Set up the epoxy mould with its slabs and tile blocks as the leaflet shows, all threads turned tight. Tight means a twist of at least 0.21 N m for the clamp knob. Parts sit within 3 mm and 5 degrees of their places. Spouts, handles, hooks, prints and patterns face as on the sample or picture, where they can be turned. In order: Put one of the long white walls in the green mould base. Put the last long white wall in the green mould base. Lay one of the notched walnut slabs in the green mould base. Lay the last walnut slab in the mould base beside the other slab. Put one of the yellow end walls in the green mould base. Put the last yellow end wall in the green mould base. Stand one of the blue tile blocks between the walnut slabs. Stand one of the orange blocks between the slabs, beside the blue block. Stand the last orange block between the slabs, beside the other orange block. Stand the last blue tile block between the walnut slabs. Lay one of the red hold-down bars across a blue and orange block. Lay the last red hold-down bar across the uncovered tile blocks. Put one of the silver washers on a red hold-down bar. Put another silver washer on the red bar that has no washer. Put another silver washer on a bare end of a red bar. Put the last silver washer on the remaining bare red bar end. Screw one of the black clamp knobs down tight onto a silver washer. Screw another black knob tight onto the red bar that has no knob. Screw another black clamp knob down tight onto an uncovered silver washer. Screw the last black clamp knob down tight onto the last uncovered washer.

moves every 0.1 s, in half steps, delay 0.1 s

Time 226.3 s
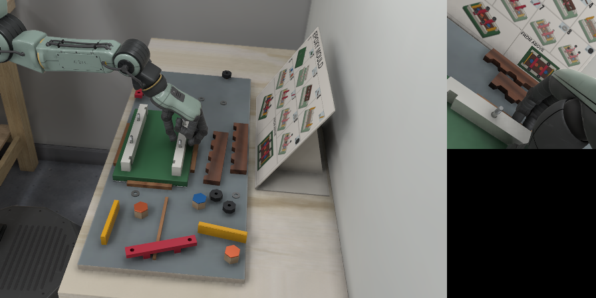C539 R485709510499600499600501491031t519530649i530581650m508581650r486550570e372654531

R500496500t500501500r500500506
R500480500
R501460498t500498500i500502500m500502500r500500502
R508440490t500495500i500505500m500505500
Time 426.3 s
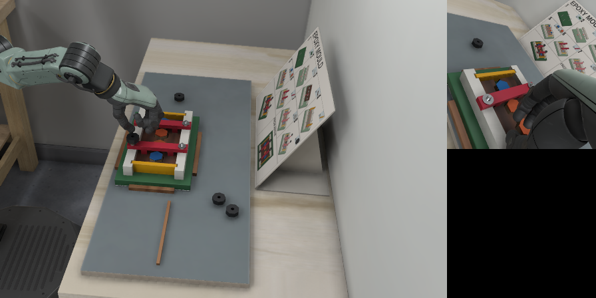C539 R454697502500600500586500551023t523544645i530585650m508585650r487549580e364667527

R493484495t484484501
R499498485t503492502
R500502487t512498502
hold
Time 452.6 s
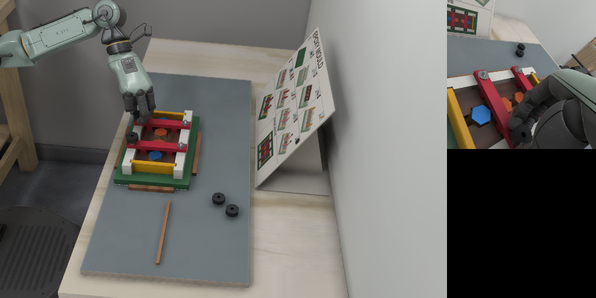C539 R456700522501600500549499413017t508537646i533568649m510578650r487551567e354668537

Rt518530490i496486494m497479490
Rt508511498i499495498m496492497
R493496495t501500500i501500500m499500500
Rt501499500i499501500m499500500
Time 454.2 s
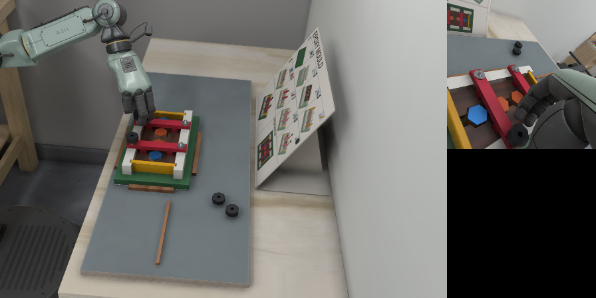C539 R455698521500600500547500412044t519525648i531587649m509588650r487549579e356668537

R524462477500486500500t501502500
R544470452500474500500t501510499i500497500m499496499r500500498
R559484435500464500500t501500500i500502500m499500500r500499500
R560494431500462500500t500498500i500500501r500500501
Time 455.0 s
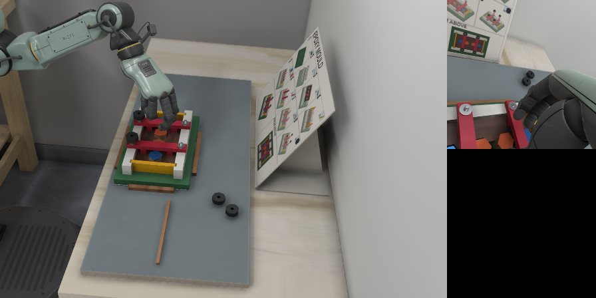C539 R468691507500600500570500429043t520526648i531587650m508587650r487548580e365667535

R500500500
hold
R503502499
hold
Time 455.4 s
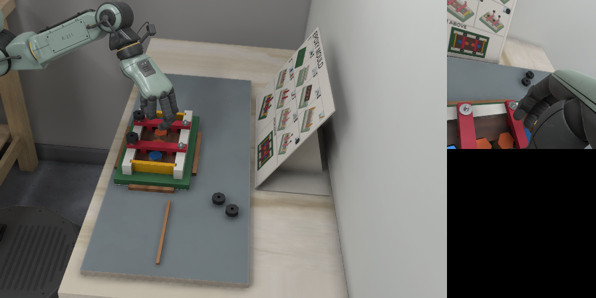C539 R468691507500600500570500429043t520525648i531587650m508587650r487548580e365667535

R500500500
hold
hold
Re504506500
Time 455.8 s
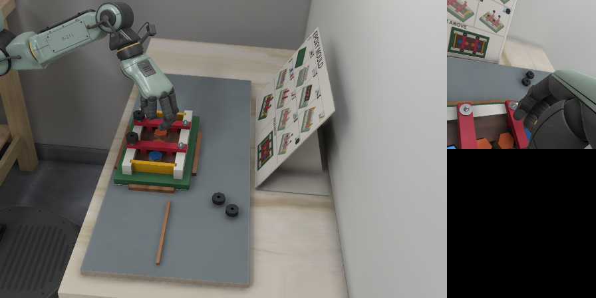C539 R469691507500600500570500429043t520525648i531587650m508587650r487548580e365667535

R500498500
Re509516499
Re513522499
Re516528497
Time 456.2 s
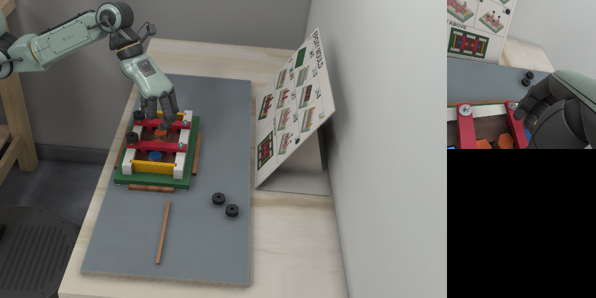C539 R468691507500600500570500429043t520525648i531587650m508587650r487548580e366669535

Re518530498
Re520532497
Re522534498
Re522534498
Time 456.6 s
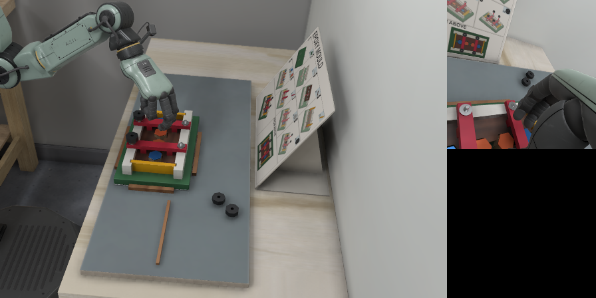C539 R468691507501600500570500429043t520525648i531587650m508587650r487548580e370678534

Re522532498
Re520528497
Re518524496
R500500500e516518497
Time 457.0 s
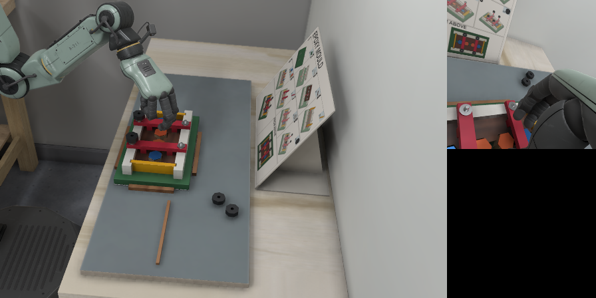C539 R469691507501600500570499429043t520525648i531587650m508587650r487548580e373683534

R500502500e509512499
Re504506500
hold
hold
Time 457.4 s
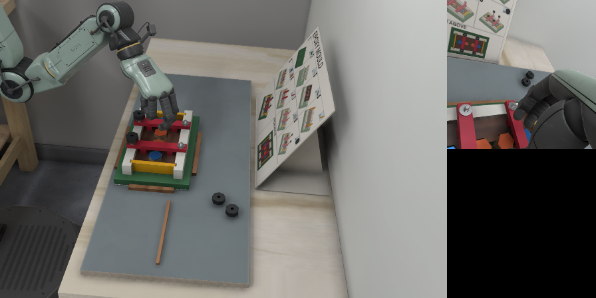C539 R469691507501600500570500429043t520525648i531587650m508587650r487548580e376686533

R527504469499482502500
R556506438499462502500
R568504423502456501500
R569500424501456498500
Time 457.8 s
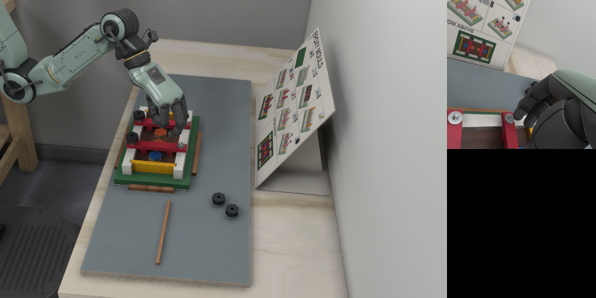C539 R476692498499600500582501442043t520525648i531587650m508587650r487548580e380685530

R569498424501458498500
R567498425501458498500
R567500425499456497500
R569500424499456497500
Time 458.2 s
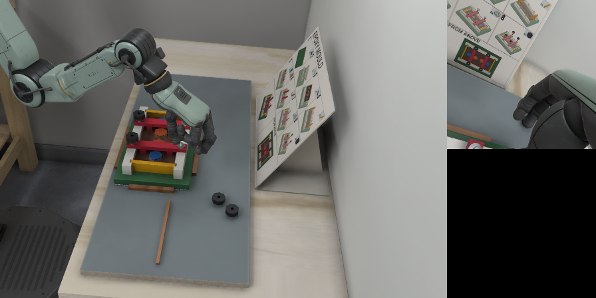C539 R491692482498600500596502472043t520525648i531587650m508587650r487548580e392678518

R565500428500460496500
R559498435501464496500
R552500443501468498500
R545502449499472497500
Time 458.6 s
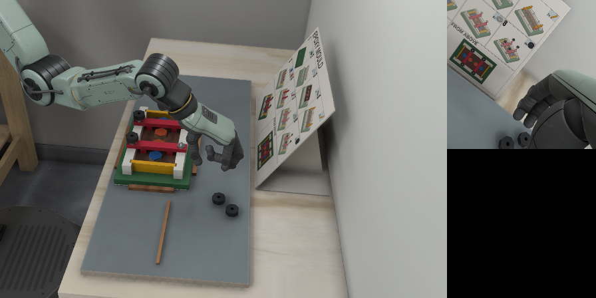C539 R506692465498600501600502505043t520525648i531587650m508587650r487548580e408663501

R541506453499474497500
R539510459499476497500
R531524469499482497500
R522538476499486497500
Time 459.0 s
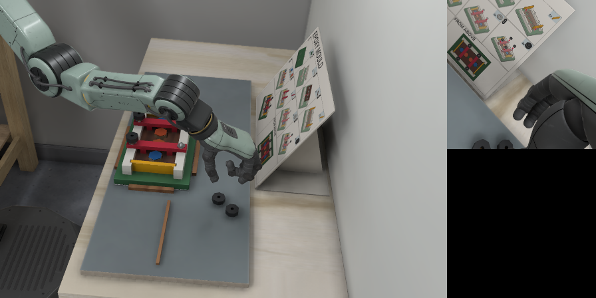C539 R515695457499600500598501522043t520525648i531587650m508587650r487548580e416650492

R519542479499488497500
R514542486
R505542493501498498500
R500528500
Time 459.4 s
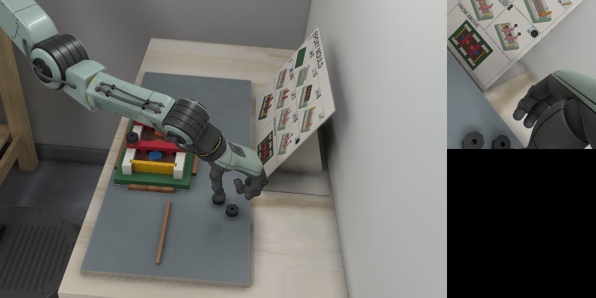C539 R517704454499600500596501528043t520525648i531587650m508587650r487548580e419644489

hold
R499500502
hold
hold
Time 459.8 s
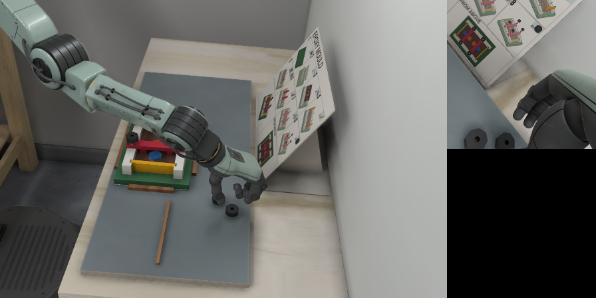C539 R517706454500600500596500528043t520525648i531587650m508587650r487548580e419644489

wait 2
R497498501
hold
R500500500
hold
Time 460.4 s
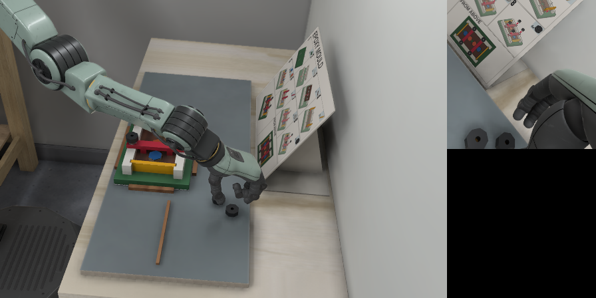C539 R517706454500600500596500528043t520525648i531587650m508587650r487548580e418645489

hold
R500518500
R500536500
R500544500
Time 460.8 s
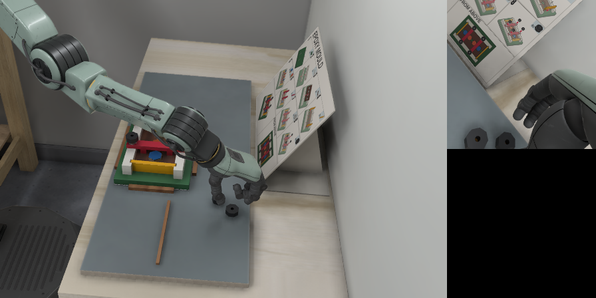C539 R517707454500600500596500528043t520525648i531587650m508587650r487548580e419644489

R500538500500502500500t500501501i500497500m500498500
R500526500t500504501i500494500m500495500
R500514500t500505500i500494500m500495500
Rt500506500i500494500m500494500
